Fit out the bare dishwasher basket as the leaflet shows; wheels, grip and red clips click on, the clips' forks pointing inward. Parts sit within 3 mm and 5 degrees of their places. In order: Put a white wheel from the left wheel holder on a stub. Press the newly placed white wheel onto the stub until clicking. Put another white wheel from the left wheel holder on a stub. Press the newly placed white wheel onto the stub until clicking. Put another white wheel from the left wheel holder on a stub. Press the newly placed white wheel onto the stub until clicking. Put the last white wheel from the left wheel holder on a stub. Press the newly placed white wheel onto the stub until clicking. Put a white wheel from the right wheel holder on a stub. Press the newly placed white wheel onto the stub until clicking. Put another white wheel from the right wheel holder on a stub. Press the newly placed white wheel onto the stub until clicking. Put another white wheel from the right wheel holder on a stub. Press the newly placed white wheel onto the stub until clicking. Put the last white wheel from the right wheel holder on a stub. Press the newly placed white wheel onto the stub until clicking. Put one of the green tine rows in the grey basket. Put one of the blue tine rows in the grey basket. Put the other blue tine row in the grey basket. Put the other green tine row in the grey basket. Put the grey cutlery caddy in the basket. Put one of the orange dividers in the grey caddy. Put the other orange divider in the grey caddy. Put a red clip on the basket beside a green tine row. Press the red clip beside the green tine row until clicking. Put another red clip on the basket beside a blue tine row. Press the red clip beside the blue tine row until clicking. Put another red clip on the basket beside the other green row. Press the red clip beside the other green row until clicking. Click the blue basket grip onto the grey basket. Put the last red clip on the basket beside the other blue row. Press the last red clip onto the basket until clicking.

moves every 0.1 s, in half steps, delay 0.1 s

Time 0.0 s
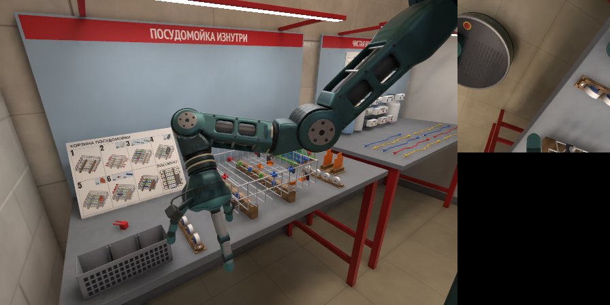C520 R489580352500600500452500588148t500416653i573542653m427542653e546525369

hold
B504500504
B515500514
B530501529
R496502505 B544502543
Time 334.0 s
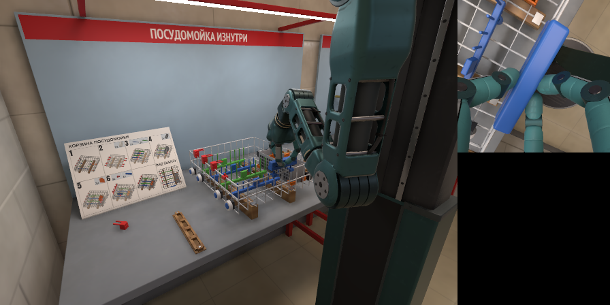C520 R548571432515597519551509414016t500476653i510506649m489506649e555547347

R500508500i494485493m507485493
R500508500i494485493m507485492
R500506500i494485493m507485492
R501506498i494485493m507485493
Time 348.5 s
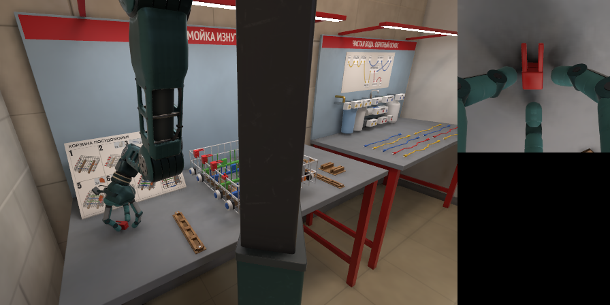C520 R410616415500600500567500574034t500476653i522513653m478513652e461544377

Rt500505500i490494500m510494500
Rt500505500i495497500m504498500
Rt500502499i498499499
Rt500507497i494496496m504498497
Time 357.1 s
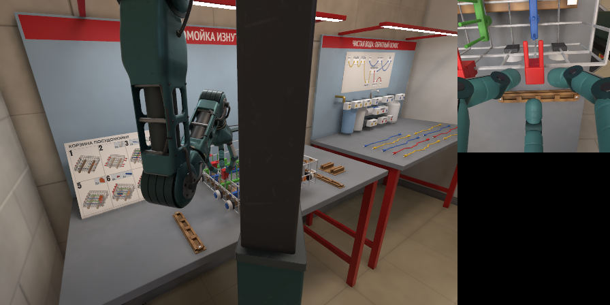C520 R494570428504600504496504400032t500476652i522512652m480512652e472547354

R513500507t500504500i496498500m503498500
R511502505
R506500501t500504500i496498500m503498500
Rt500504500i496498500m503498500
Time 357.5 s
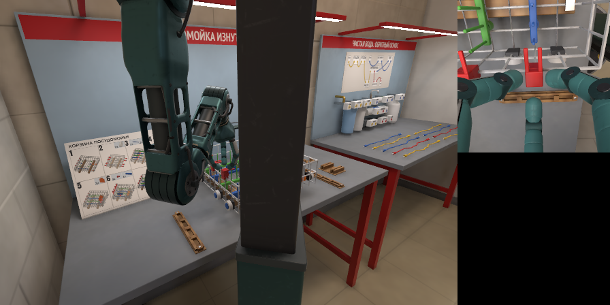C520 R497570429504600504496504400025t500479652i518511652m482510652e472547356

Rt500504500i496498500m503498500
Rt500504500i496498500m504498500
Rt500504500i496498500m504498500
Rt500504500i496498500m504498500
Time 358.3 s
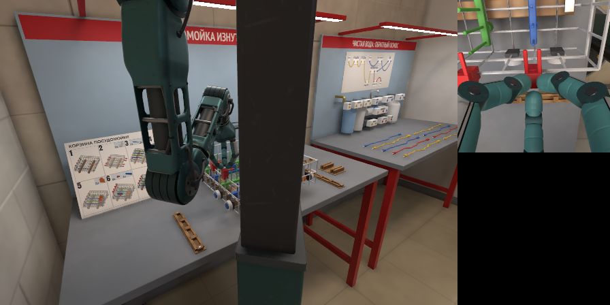C520 R497569429504600504496504400006t500489652i510506652m490506652e472547356

Rt500504500i496498500m504498500
Rt500504500i496497500m504498500
Rt500501500i497498499m503499499
R500502500t500504498i494497497m506497497
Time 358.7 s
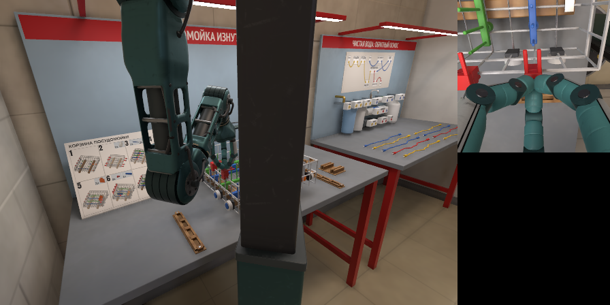C520 R497570429504600504496504400000t500492653i507504654m493504653e472547356

R500510500t500505498i494496497
R500520500t500505498i494497497
R500524500m506497497
R500532500
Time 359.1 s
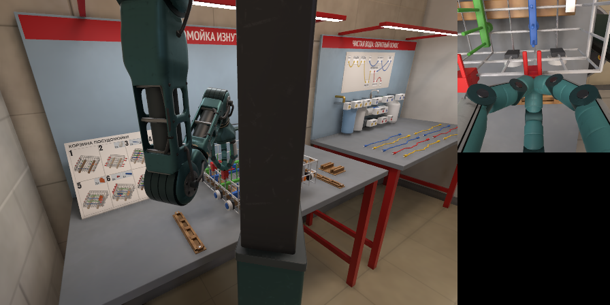C520 R497571429504600505496505400000t500492653i507504653m493504652e472547355

R500538500
R500542502t500508496i490494495m510494495
R500544502t500512493i485491491m514492491
Rm515491491
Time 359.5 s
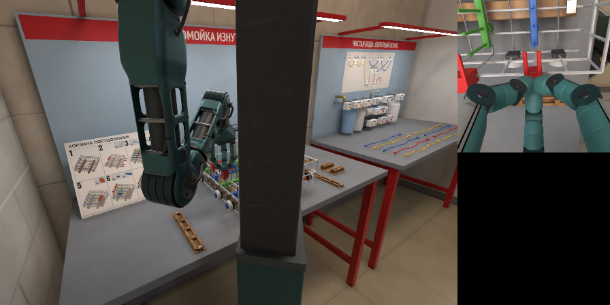C520 R497571428505600506496507400000t500493652i506504652m494503651e472546355

hold
Rm514492492
R500538502
R500516502
R500488502t500511495i486492493
R501446506494500503500t500501498i496497496m504498496
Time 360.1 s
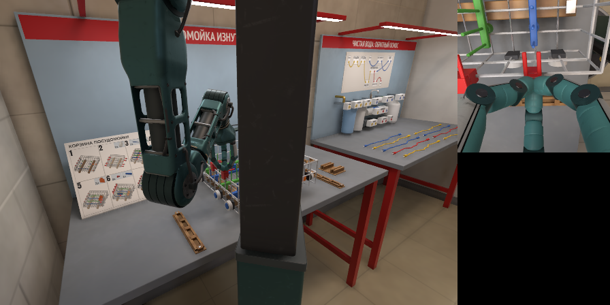C520 R497571428504600504496505400000t500493652i506503652m494503652e472547356

R503406508494500503500t500483500i513508500m487508500
R505400506494498503500t500473500i526515500m475515500
R505418506494498501500t500472501i526515501m474515502
R503454506
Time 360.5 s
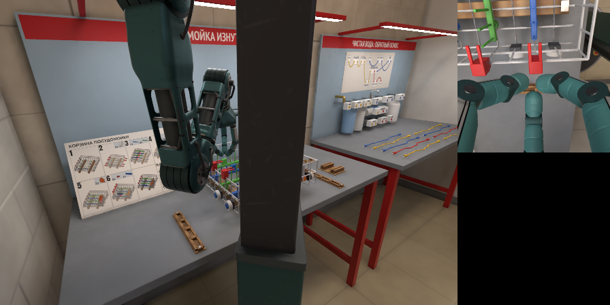C520 R498554430503600501497501400032t500474652i521512652m480512652e479546373

R501484506
hold
Rt500499500
hold
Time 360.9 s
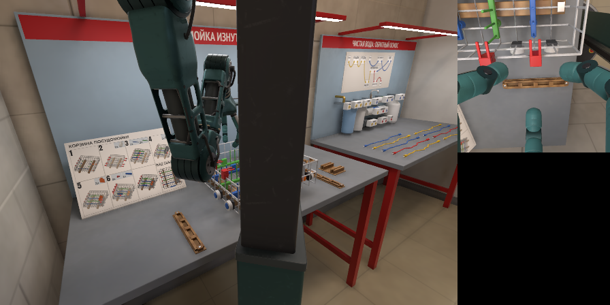C520 R498550431503600499497499400060t500462653i533519652m467519653e480545376

hold
B499500500
B494500500
B483500500
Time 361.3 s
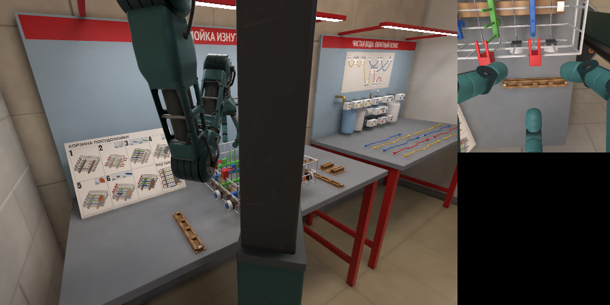C520 R498550431503600499497499400060t500462653i533519652m467519653e481545376

B470500496
R508500495500500502500 B458501489
B449502486
B441502488
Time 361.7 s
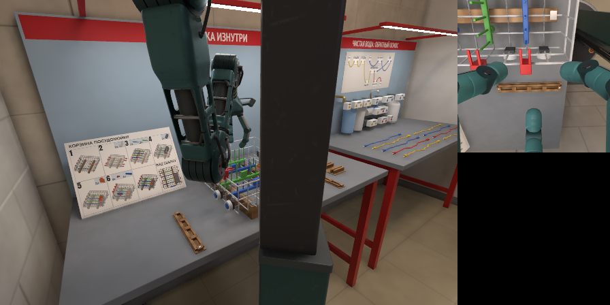C520 R509551427503600499499499400060t500462653i533519652m467519653e496545372

B435502491
B433503493
B434503493
B437503496
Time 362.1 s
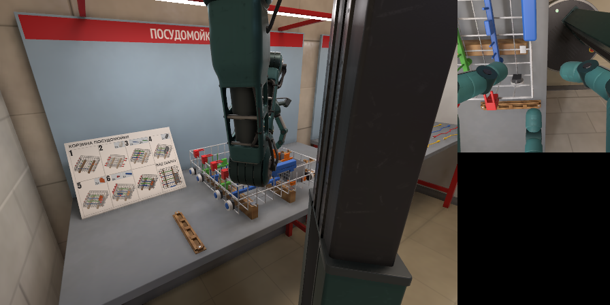C520 R537551421502600499497499400060t500462653i533519652m467519653e524545366

B442503499
B450502501
B460502503
B471502503
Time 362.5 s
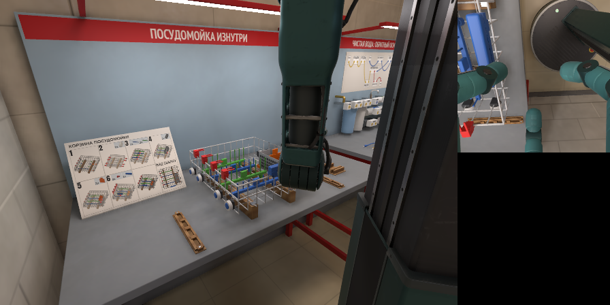C520 R561551415502600499497499400060t500462653i533519652m467519653e545545361

B484502503
hold
hold
hold
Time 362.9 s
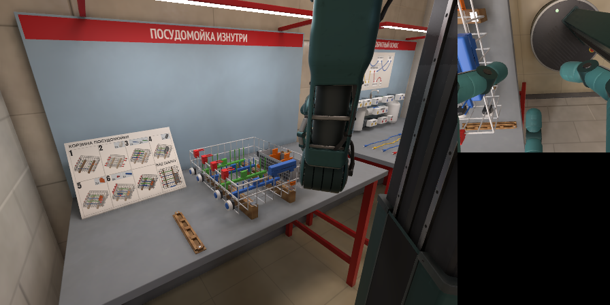C520 R566551414502600499497499400060t500462653i533519652m467519653e549545360

hold
hold
hold
hold
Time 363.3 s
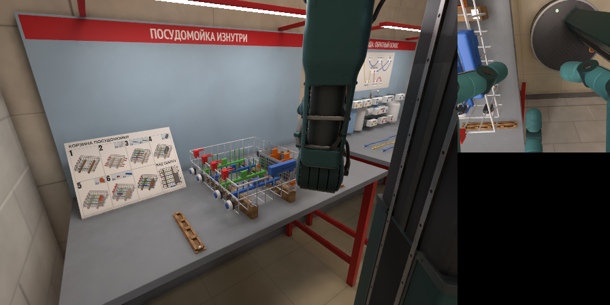C520 R566551414502600499497499400060t500462653i533519652m467519653e549545360

hold
hold
B500500500
hold
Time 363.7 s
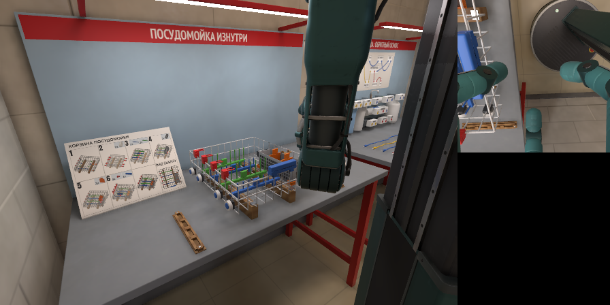C520 R565551414502600499497499400060t500462653i533519652m467519653e549545360

hold
hold
hold
hold
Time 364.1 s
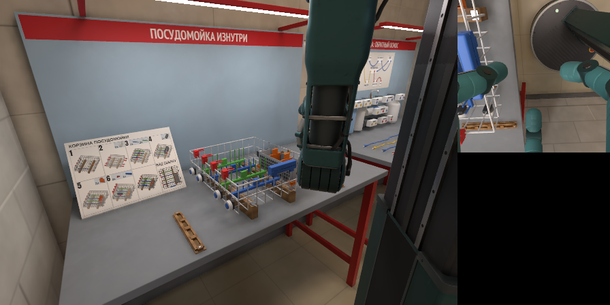C520 R566551414502600499497499400060t500462653i533519652m467519653e549545360

hold
hold
hold
hold
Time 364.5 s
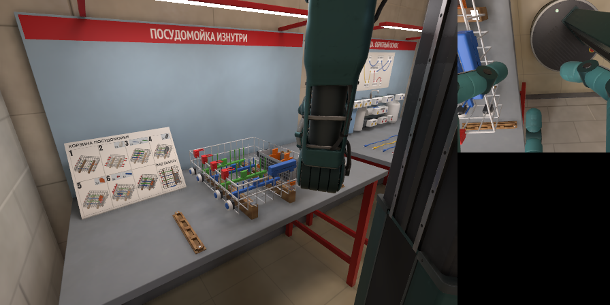C520 R566551414502600499497499400060t500462653i533519652m467519653e549545360

hold
hold
hold
hold
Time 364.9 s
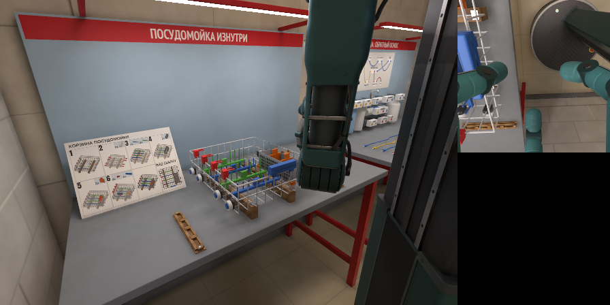C520 R566551414502600499497499400060t500462653i533519652m467519653e549545360

done
